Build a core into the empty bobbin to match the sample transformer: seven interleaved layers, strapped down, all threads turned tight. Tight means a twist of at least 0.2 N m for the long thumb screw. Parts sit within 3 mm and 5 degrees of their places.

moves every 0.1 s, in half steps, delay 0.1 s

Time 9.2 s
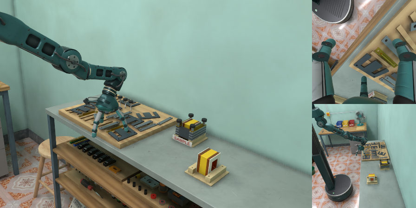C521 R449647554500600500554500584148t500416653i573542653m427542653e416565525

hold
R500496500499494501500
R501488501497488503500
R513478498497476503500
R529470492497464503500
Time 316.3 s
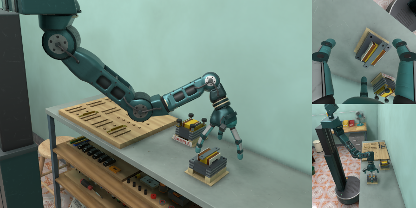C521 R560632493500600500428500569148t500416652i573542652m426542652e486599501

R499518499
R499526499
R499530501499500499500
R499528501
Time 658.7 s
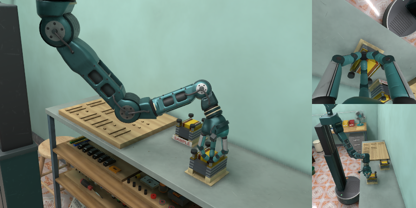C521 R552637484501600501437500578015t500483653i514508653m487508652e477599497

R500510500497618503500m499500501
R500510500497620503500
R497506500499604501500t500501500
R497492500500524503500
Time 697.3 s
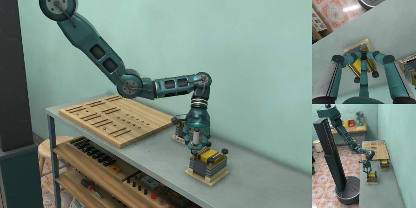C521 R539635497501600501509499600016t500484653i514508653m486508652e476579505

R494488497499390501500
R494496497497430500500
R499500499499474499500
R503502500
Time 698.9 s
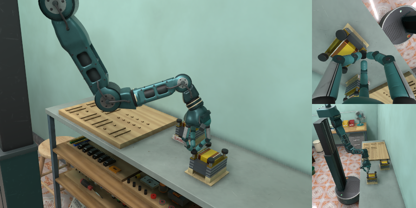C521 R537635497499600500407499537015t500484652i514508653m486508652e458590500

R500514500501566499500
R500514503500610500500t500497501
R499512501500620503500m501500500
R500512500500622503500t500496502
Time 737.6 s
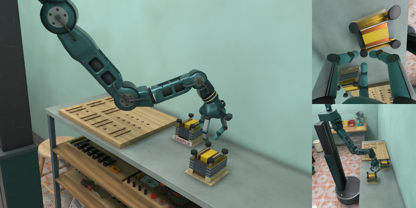C521 R555633514500600500400500503031t500476652i521512652m479512652e473591505

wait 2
R499510501t500501500i499499500m502499499
R499520501t500506498i492496497m509495496
R499522501t500502499i498499499m503498499
R500518500t500507498i492495497m509495497
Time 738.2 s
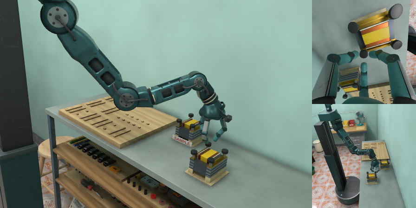C521 R554635514500600500400500503027t500477652i519511651m481511651e473591505

R500516500t500497501i504502502m495503502
R500514500m495503502
R500508500t500496502m493504503
hold
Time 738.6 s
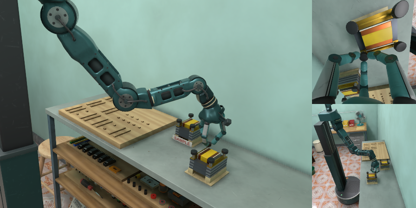C521 R554638514500600500400500503025t500478651i518510651m483510651e472591505

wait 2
Rt500503500i498499500m502499500
Rt500505500i496498500m504497500
Rt500505500
Rt500505500i496498500m505497500
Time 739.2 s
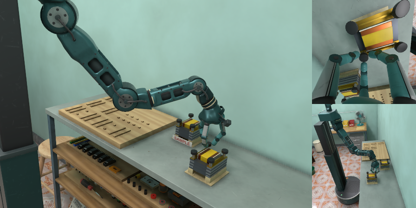C521 R554639514500600500400500503026t500479653i519511652m481511653e472591505

Rt500500499i496498500m505497500
Rt500502499i499500500m501499499
Rt500512494i487492493m514492492
Rt500523488i475485483m526485482
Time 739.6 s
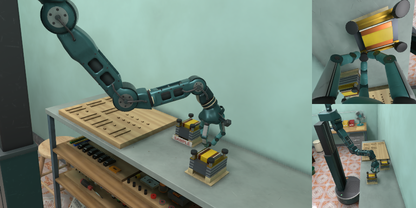C521 R554638514500600500400500503021t500481653i516509653m484509653e472591505

Rt500529483i467481474m533481474
hold
Ri469482475
hold
R500498500500504500500
R500498500500522500500t500525485i472483478m529483478
R500498500500544500500t500521489i476486484m525485483
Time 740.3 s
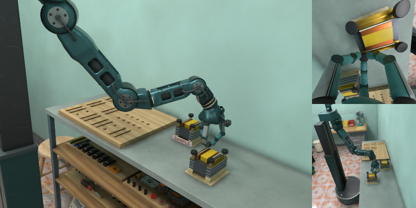C521 R554639514500600500400500504017t500483652i514508651m485508652e472591505

R500498500501562501500t500524487i473484480m528484480
R500500500500572500500t500526485i470482477m530482477
R499500499499578501500t500527484i469481475m532481475
R499498499499578501500
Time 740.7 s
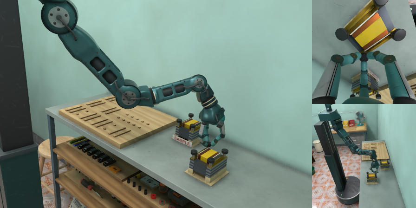C521 R555639514500600500410500543017t500483652i515508652m485509652e474589508

R500498500500578500500
R500498500500580500500
R499498501500580500500
R500498500500578500500
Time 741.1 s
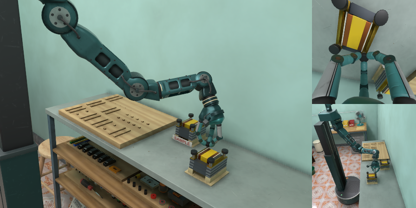C521 R555639514500600500448500585017t500483652i514508651m485509652e481582512

R500498500500570500500
R500500500500558500500
R500500500500536500500
hold
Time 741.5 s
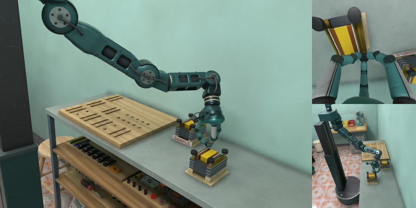C521 R554639514500600500494500600017t500484652i514508651m485509652e490571515

R500500500
hold
Rt500521489i475485483m525485482
Rt500507497i491495496m509494496
Rt500499500i501500500m499500500
Rt500499500
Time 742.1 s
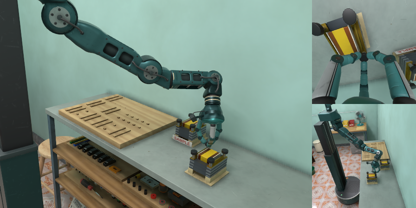C521 R555639514500600500500500600018t500482652i515509652m484509652e492568515

Rt500499500i501501500m499501500
Rt500498499i501501499m499501499
Rt500497499i502501499m498501499
hold
Rt500499500i501501500m499501500
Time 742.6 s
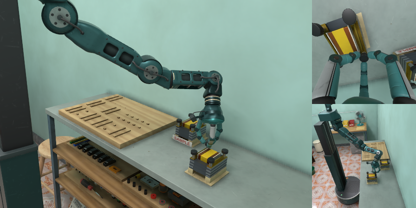C521 R554639514500600500500500600024t500479652i517510651m482510652e492568515

Ri501501501m499501501
Rt500499501
Ri501501501
hold
R500498500t500498500i502501500m499501500
R500494500
R500486500
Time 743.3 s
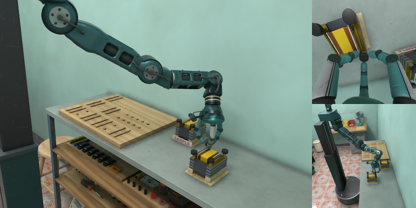C521 R555638514500600500500500600030t500476652i520512652m480512653e492568515

R501472499500494500500
R504458496500484500500
R510444490500470500500
R515432484500454500500
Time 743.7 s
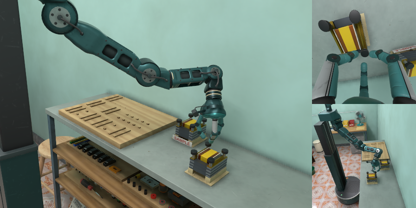C521 R555631513500600500492500600032t500475652i521512652m479512653e490571515

R519424480500440500500
R523420478499430501500
R526418475499424501500
R526418475500424500500
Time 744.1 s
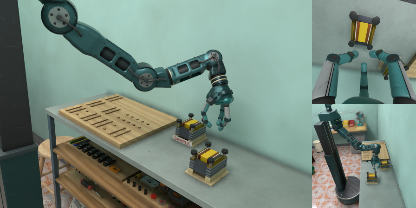C521 R560615509500600500449500586032t500475652i521512652m479512653e488574512

R526416475500422500500
R526416475500422500500
R523422475500428500500
R520432478500438500500
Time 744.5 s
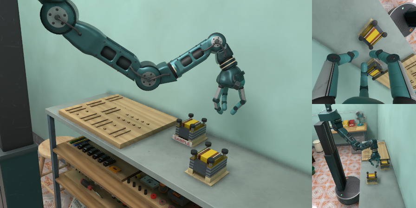C521 R565597504500600500411500545032t500475652i521512652m479512653e491571506

R515452484500454500500
R510468490501470499500
R504484496501486499500
R500496500500496500500
